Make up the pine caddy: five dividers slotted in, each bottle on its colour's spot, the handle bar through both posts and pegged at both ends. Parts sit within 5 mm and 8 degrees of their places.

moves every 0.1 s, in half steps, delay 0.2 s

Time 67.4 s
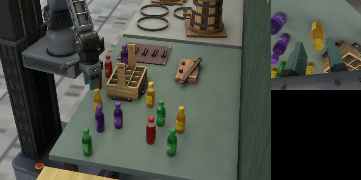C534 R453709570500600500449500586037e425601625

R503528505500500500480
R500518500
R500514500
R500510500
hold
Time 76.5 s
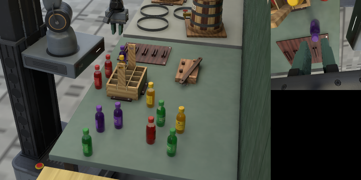C534 R476696659500600500403500524025e410593656

R505528507
R501506502
R500500500
hold
R501504502
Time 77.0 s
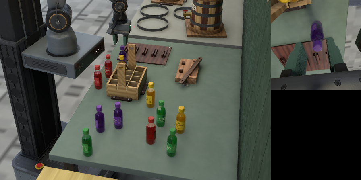C534 R479708662500600500403500524037e424594657

R503522515
R507542527
R507540520
R502528506499500498479
R500520500
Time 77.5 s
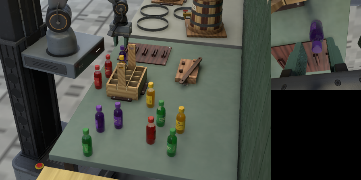C534 R480712664500600500403500524037e430596658

R500516500
hold
R499502498
hold
hold
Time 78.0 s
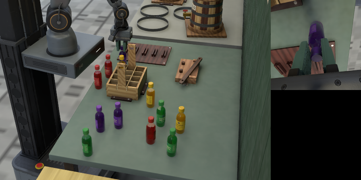C534 R480719666500600499403501524021e435597660

R500500500500500500495
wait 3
R499474498
R495444493
R483424480
R474414467
